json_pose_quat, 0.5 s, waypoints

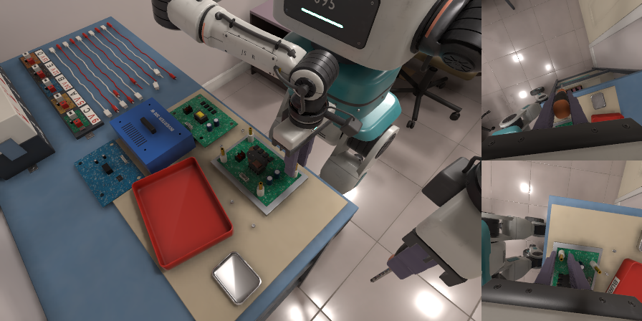R 299 105 71, 0 0 -100, 100 -1 0, 30. L 406 362 253, 0 0 -100, 98 -18 0, 29. Base. Camera 615 302 614, -35 -45 -82, -74 67 -5
{"right": {"position": [0.299, 0.105, 0.071], "rotation": [0.000, -0.709, -0.705, 0.001], "gripper": 0.030}, "left": {"position": [0.406, 0.362, 0.253], "rotation": [0.001, -0.767, -0.642, 0.002], "gripper": 0.029}, "base": [0.000, 0.000, 0.000]}

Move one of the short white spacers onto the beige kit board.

{"right": {"position": [0.298, 0.105, 0.051], "rotation": [0.001, -0.709, -0.705, 0.000], "gripper": 0.000}, "left": {"gripper": 0.000}}
